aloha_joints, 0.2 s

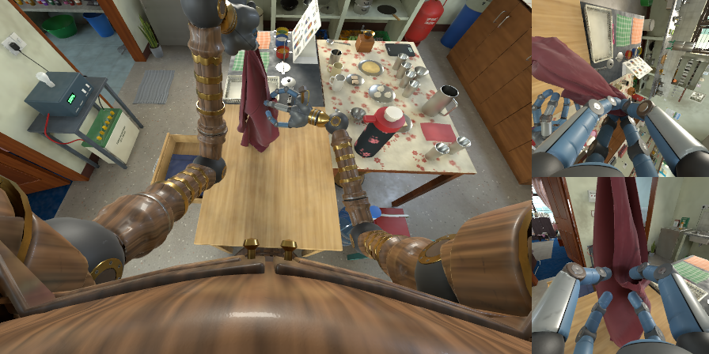R joints 50 17 -60 103 75 -54 80, 737 0 468, 49 85 -18, 55 -46 -69, 51, tips 0 -35 179, 35 0 179, 0 35 179, -36 0 179. L joints -7 39 -7 124 5 -111 -121, 763 78 717, 76 -20 -62, 55 70 45, 1, tips 0 9 180, 11 2 181, 1 -11 182, -11 -3 184. Torso joints 538. Base. Camera 100 1 1077, 44 2 -90, 4 -100 0
[-0.114, 0.688, -0.127, 2.164, 0.094, -1.934, -2.113, 0.00, 0.000, 0.009, 0.180, 0.011, 0.002, 0.181, 0.001, -0.011, 0.182, -0.011, -0.003, 0.184, 0.865, 0.293, -1.043, 1.801, 1.309, -0.947, 1.392, 0.26, 0.000, -0.035, 0.179, 0.035, 0.000, 0.179, 0.000, 0.035, 0.179, -0.036, 0.000, 0.179, 0.538, 0.000, 0.000, 0.000]

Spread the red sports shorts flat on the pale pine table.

[-0.114, 0.688, -0.128, 2.166, 0.094, -1.934, -2.114, 0.00, 0.000, -0.015, 0.165, -0.022, 0.000, 0.157, 0.000, 0.026, 0.157, 0.030, 0.000, 0.157, 0.905, 0.275, -1.049, 1.824, 1.309, -0.979, 1.387, 0.30, 0.000, -0.040, 0.179, 0.039, 0.000, 0.179, 0.000, 0.040, 0.179, -0.040, 0.000, 0.179, 0.538, 0.000, 0.000, 0.000]
